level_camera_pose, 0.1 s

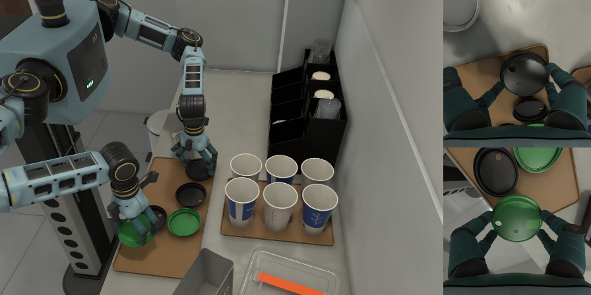R -212 751 545, 0 100 0, 79 0 -61, 70, tips 18 -44 131, 19 43 131, -19 43 131, -19 -43 131. L -81 821 839, 0 100 0, 92 -1 -38, 112, tips 19 53 131, 19 -92 115, -19 -30 132, -19 59 133. Base. Camera 855, 0 67 74, 100 0 0
R447688386500600500579500439070t500500500i500500500m500500500r500500500 L480705460500600500592499462112t500500500i500500500m500500500r500500500 B500500500

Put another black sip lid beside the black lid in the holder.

R455690401500600500579500439056t500506500i501491500m501492500r501508500 L482696463501600500593499462112t500497500m500509499r500503497
